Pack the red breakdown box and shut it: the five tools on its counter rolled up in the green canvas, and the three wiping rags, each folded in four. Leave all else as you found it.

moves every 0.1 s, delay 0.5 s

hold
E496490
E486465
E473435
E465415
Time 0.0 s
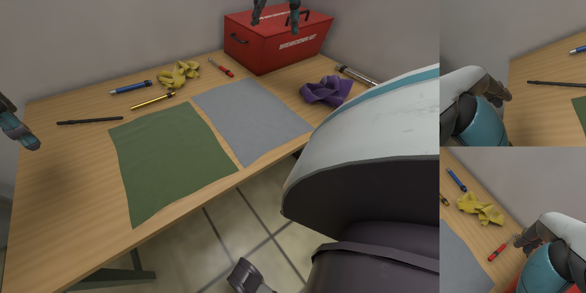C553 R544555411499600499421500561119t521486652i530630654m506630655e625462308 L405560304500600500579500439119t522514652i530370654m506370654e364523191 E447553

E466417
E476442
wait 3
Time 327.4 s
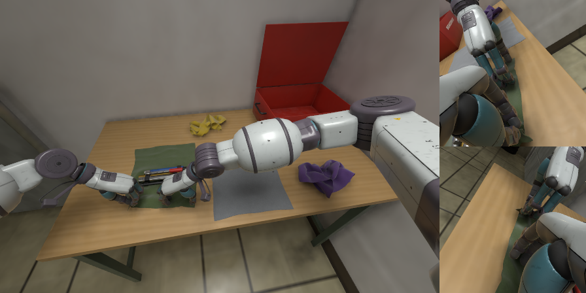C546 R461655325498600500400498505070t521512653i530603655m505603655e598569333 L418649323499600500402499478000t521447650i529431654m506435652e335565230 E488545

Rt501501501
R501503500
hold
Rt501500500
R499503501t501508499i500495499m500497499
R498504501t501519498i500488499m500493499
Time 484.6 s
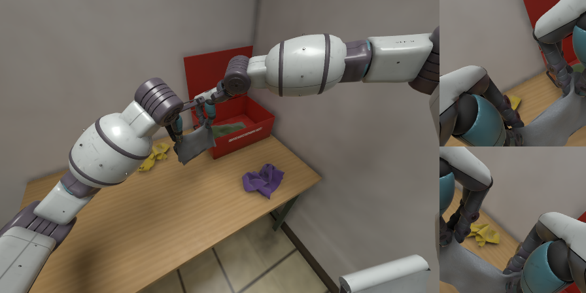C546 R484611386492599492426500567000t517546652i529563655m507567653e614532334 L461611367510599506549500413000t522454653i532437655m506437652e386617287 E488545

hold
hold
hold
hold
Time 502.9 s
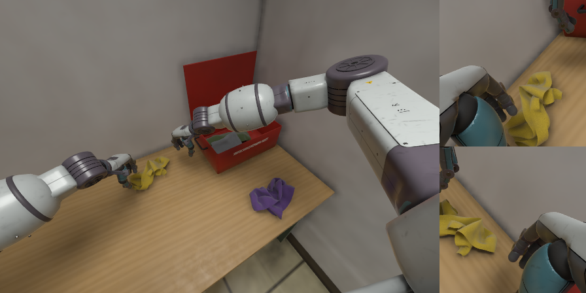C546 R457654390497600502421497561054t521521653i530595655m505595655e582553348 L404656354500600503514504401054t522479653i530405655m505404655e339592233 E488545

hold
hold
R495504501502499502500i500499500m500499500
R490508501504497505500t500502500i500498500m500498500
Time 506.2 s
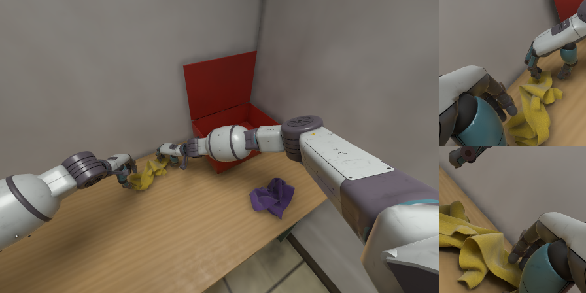C546 R427684398466593515416463538046t521525653i530591654m506591654e563592343 L404656354500600503514503401054t522479653i530405655m505404655e339592233 E488545

hold
hold
Rt499499500
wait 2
R499501501t499502500i500497500m500498500
R497502502t500505500
R495502503t501514498i500492499m500496499
R494501502t501516497i500490498m500494499
R494501502t501522495i500486497m500491498
R496500502t502521493i500485496m501490497
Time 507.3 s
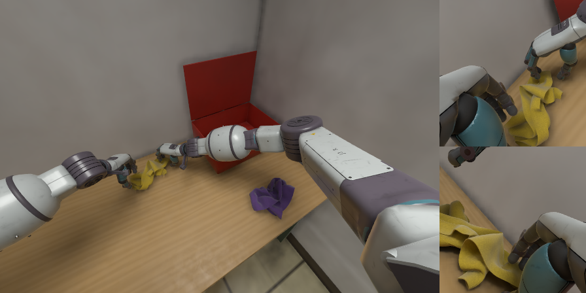C546 R427684398466593515416463539046t522525653i530591654m506591654e563592344 L404656354500600503514503401054t522479653i530405655m505404655e339592233 E488545

R496501502t501517495i500488497m501491498
R496500502i500492498m500493499
R495501502
R495501502t500504499i500494499
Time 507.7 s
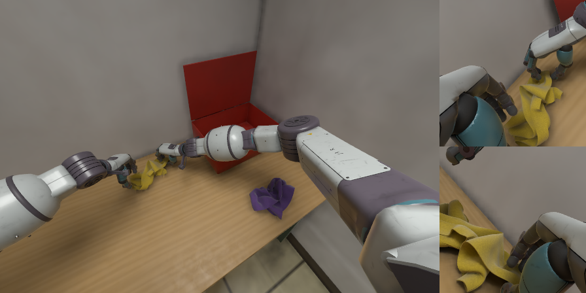C546 R425684399466593515416463539023t523540651i530581653m506585653e561592344 L404656354500600503514503401054t522479653i530405655m505404655e339592233 E488545

Rt500499501i500497500m500500501
Rt500496503i500499501m500501502
Rt500494503i500500501m500501502
Rt500494502i500501501
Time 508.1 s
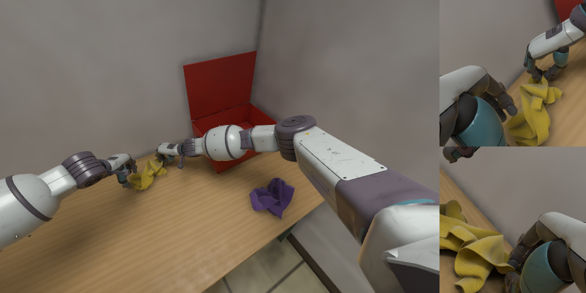C546 R424684400466593515416462539000t523554648i530573651m506575651e558592344 L404656354499600503514503401054t522479653i530405655m505404655e339592233 E488545

Rt499495502
Ri500501501m500500501
Rt500497501i500502501
hold
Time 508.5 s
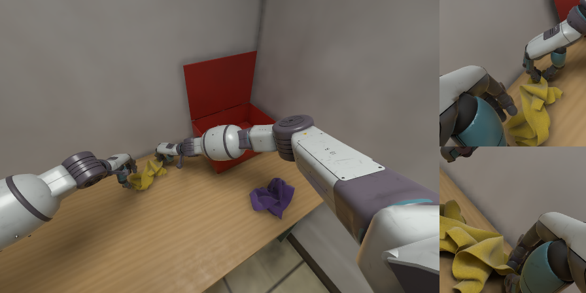C546 R423685400466593515416462539002t522550650i530572653m506574653e557591344 L404656354500600503514503401054t522479653i530405655m505404655e339592233 E488545

Rm500499500
hold
Rt500502500i500498500m500499500
R500501500t501511497i500493498m500496499
Rt502520493i499486495m500493497
Rt503524490i499484493m500491496
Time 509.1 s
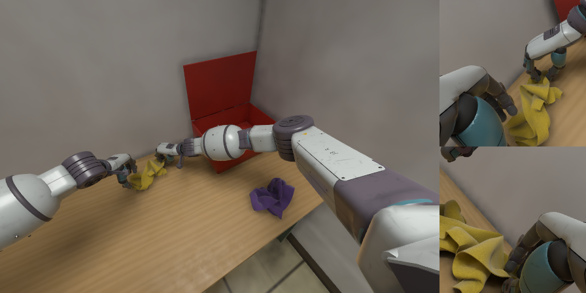C546 R423685400466593516416462539011t522543652i530574654m506574654e557592344 L404656354500600503514503401054t522479653i530405655m505404655e339592233 E488545

Rt502520492i499486495
hold
Rt503520492
Rt503521492i500484494m501496499
Rt503521491
Rm501495498
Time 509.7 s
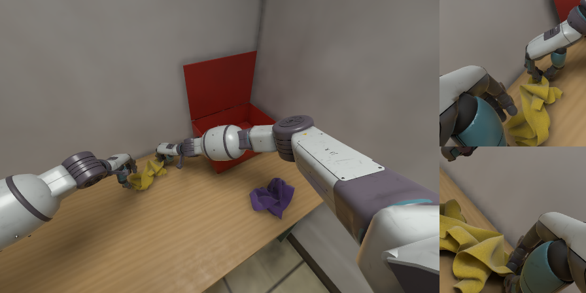C546 R423685400466593515416462539000t522551650i529569653m506568652e557592344 L404656354500600503514503401054t522479653i530405655m505404655e339592233 E488545

Rt503521491i499483493m500494498
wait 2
Rt503522491
R500499500
R501496500i501482493
R503492500500500499500
R505487500499500498500
R506484499499500497500t503522490
R506483500498500496500
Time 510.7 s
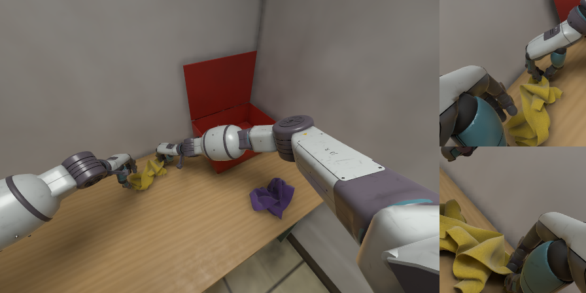C546 R423685400466593515416462539000t521552651i528570654m506566652e557592344 L404656354500600503514503401054t522479653i530405655m505404655e339592233 E488545

R507484499498500496500
R507482500498501496500
R508484499498501496500e499467508
R508484499498501496500e497465508
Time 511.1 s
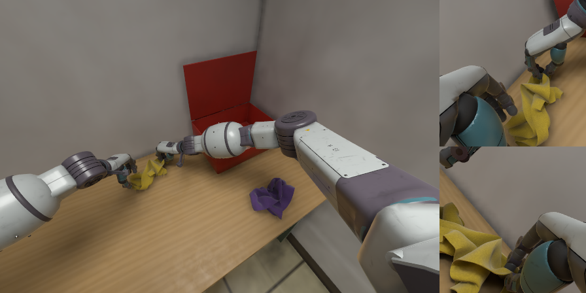C546 R424681400467593515415464539000t521552651i531569654m506566653e558588345 L404656354500600503514503401054t522479653i530405655m505404655e339592233 E488545

R509484499498502496500e497465507
R509485499497502495500e498468505
R509485500497502495500e498469504
R508487500498502496500e497472503
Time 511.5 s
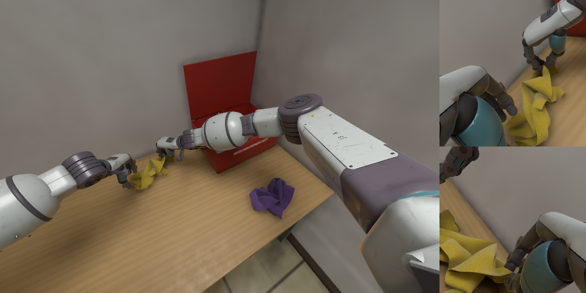C546 R427675400472595513414469540000t521552651i531569654m506566653e559577348 L404656354500600503514503401054t522479653i530405655m505404655e339592233 E488545

R506491499499502497500
R503495499
hold
hold
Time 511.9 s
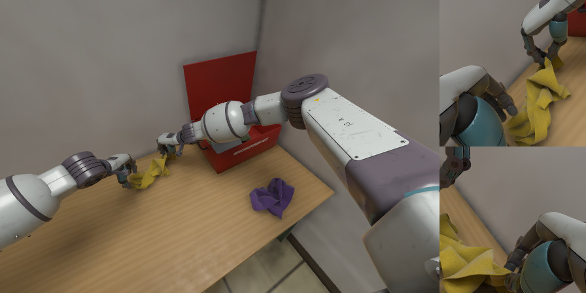C546 R431669400478597511413475543000t521552651i531569654m506566653e559565351 L404656354500600503514503401054t522479653i530405655m505404655e339592233 E488545

hold
hold
hold
hold
